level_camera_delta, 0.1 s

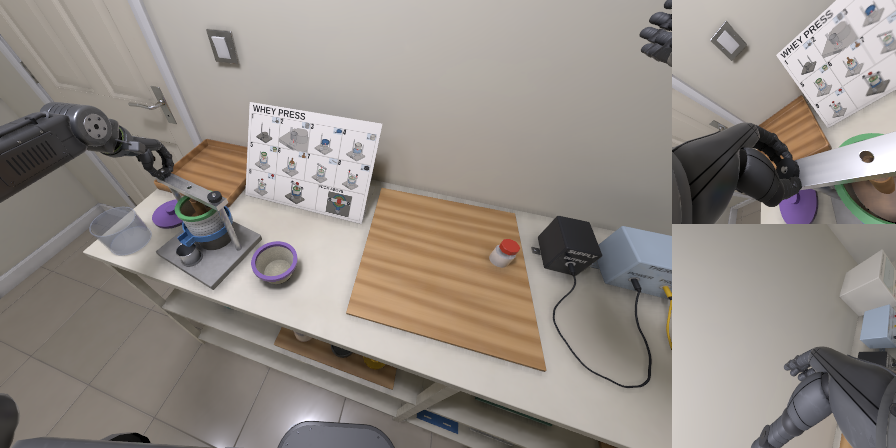R 335 49 370, -24 0 97, 92 33 23, 81, tips 13 -10 103, 18 89 104, 3 90 105, -11 90 102, -24 88 86. L -427 407 524, 0 100 -1, -8 -1 -100, 21, tips 15 -25 104, 20 -58 105, 5 -58 105, -8 -34 52, -17 -33 46. Base. Camera 1493, 0 75 66, 100 0 0

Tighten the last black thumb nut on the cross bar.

R500500500 L500500501501529500485t500473489i499511497m500512496r500500498l500500499 B500500500
